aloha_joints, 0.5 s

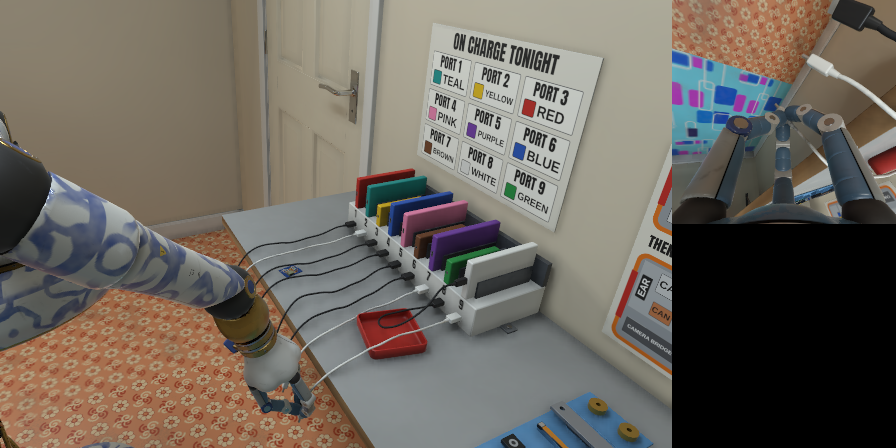R joints 84 78 48 118 -130 36 61, 426 -265 728, 36 -12 -92, 93 -6 37, 2, tips 0 -4 144, 10 3 146, -11 4 147. Torso joints 577. Base. Camera 198 -784 1367, 42 77 -47, 89 -46 4
[1.471, 1.356, 0.829, 2.062, -2.269, 0.635, 1.063, 0.01, 0.000, -0.004, 0.144, 0.010, 0.003, 0.146, -0.011, 0.004, 0.147, 0.577, 0.000, 0.000, 0.000]

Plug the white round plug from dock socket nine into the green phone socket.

[1.331, 1.123, 0.776, 1.984, -1.600, 0.526, 0.479, 0.00, 0.000, 0.000, 0.142, -0.005, -0.001, 0.138, 0.004, -0.001, 0.139, 0.578, 0.000, 0.000, 0.000]
